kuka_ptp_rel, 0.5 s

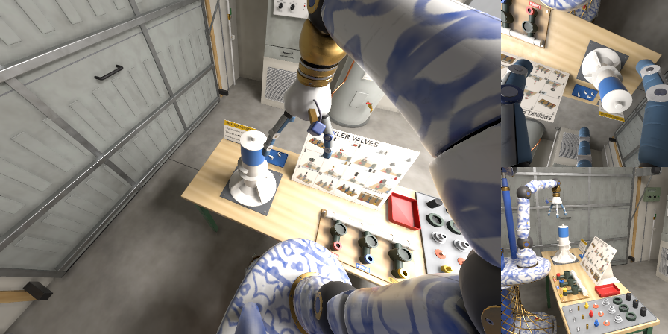R joints -17 0 29 85 0 96 -44, 303 256 1184, 0 0 -100, 0 100 0, 142, tips 0 -82 147, 71 41 147, -71 41 147. Torso joints 470. Base. Camera 0 190 1484, 48 31 -82, 54 -84 0

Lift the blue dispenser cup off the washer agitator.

SET_base({forward 2.8, left -2.7, turn_left 9.57})
